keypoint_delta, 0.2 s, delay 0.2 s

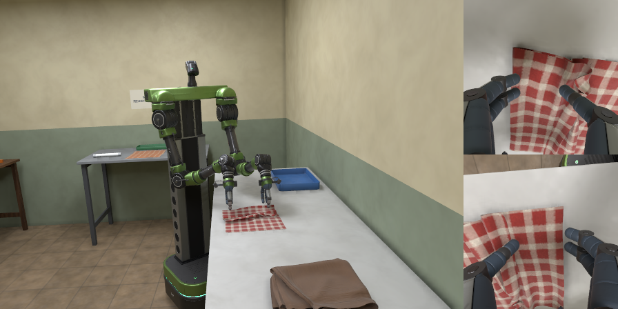R -39 658 1763, 1 100 0, -5 0 100, 66, tips 0 -41 145, 12 43 147, -12 42 147. L 165 658 1766, 0 100 0, 14 0 -99, 57, tips 0 36 145, 12 -38 146, -12 -38 146. Base. Camera 709, -1 21 98, 100 4 0

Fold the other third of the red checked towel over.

R503497502500499511498499490t500509499i500493500m500493500 L501496511496501513502500487t500495500i500506500m500506500 B500500500
